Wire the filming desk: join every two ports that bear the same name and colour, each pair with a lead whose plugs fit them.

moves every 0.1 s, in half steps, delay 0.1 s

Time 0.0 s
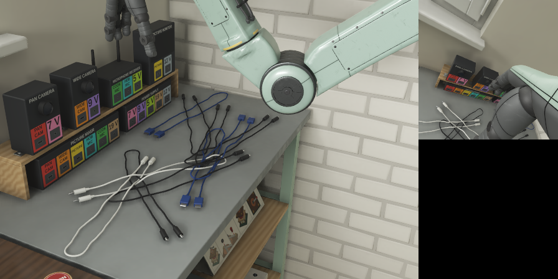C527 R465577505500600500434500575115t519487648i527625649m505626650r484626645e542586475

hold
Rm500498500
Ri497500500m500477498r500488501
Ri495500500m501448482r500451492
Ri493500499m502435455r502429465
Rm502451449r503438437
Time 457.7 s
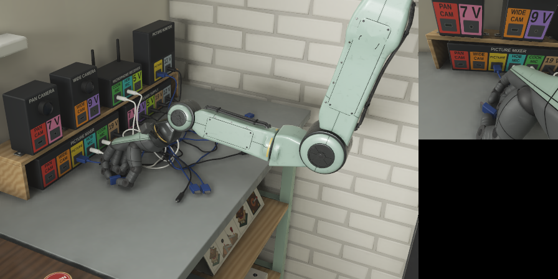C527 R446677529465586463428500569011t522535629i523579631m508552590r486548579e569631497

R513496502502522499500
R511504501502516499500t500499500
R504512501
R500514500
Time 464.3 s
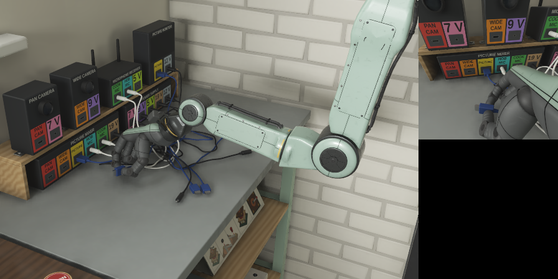C527 R450670529456581461439505579000t521542629i525566632m508554576r486552568e575632494

R489474506466520499500
R488474508461522498500
R488474508461520498500
R488476508461520496500
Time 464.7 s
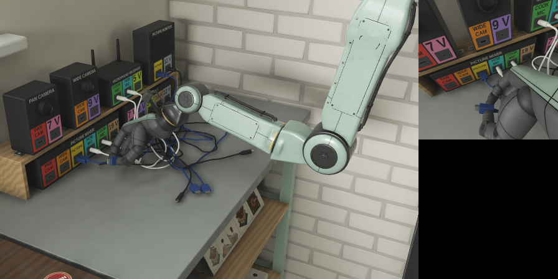C527 R448664530449569448451526583000t521542629i525566632m508554576r486552567e571631497

R489476510461522496500
R489476510461522496500
R489478512462520494500
R491480511462520494500
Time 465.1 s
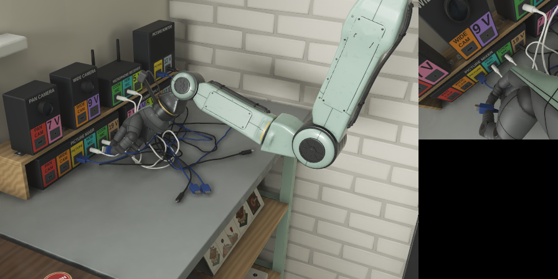C527 R445658532441553439465552578000t521542629i525566632m508554576r486552567e566630501

R491480511462520494500
R492480513462520494500
R494480515461520492500
R496482512461520490500
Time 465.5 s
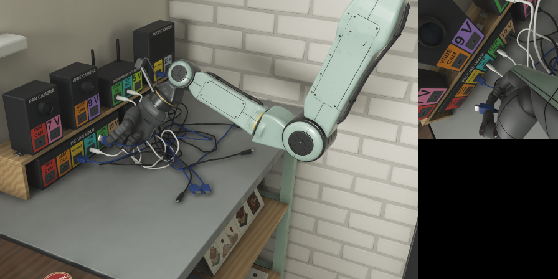C527 R442653535434537435479574564000t521542629i525566632m508554576r486552567e561628505

R494480515461518490500
R496482514461518490500
R499482515463518489500
R499482515462518487500
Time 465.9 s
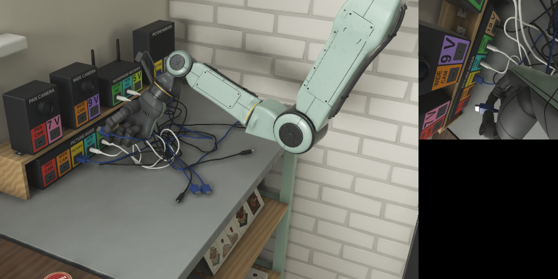C527 R441648538426523436493591540000t521542629i525566632m508554576r486552567e557626510

R501480516461518485500
R504480518461518485500
R501482516463516485500
R496488518468514485500
